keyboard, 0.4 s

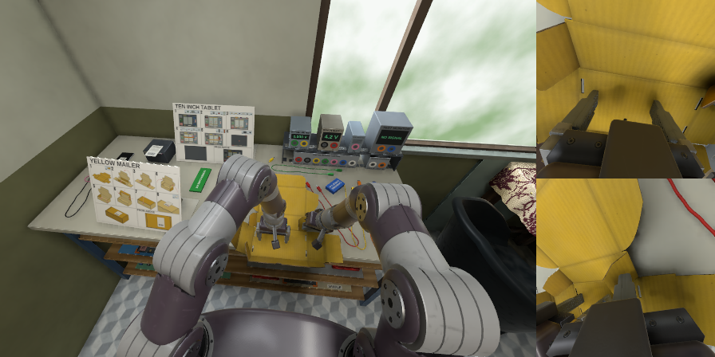R 149 748 459, -33 86 38, 91 40 -11, 0. L 20 775 425, 1 100 6, 99 0 -12, 93. Base. Camera 790, 0 72 69, 100 0 0

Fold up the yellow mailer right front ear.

R> d56 r9 s15 k4 q2 j9 L> w1
